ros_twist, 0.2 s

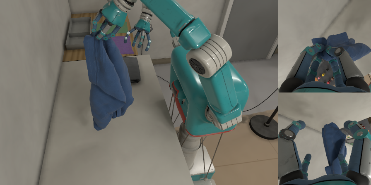R 320 -198 384, 41 46 -79, -13 88 45, 105, tips 0 -59 123, 59 0 124, 0 59 124, -59 0 124. L 485 76 599, 63 -8 -77, -13 -99 0, 3, tips 0 7 124, 9 0 124, 0 -9 125, -11 0 124. Base. Camera 444 736 946, -11 -72 -69, -99 15 0

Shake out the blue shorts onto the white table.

right_twist: {linear: {x: 0.003, y: 0.013, z: 0.036}, angular: {x: 0.17, y: -0.09, z: 0.14}}
right_gripper: {position: 0.090}
right_thumb: {thumb_x: 0.000, thumb_y: 0.014, thumb_z: 0.004}
right_index: {index_x: -0.034, index_y: 0.000, index_z: 0.004}
right_middle: {middle_x: 0.000, middle_y: -0.034, middle_z: 0.004}
right_ring: {ring_x: 0.034, ring_y: 0.000, ring_z: 0.004}
left_twist: {linear: {x: -0.010, y: 0.001, z: 0.000}, angular: {x: -0.04, y: 0.01, z: -0.40}}
left_gripper: {position: 0.000}
left_thumb: {thumb_x: 0.000, thumb_y: 0.000, thumb_z: 0.000}
left_index: {index_x: 0.000, index_y: 0.000, index_z: 0.000}
left_middle: {middle_x: 0.000, middle_y: 0.000, middle_z: 0.000}
left_ring: {ring_x: 0.000, ring_y: 0.000, ring_z: 0.000}
cmd_vel: {linear: {x: 0.000, y: 0.000}, angular: {z: 0.00}}
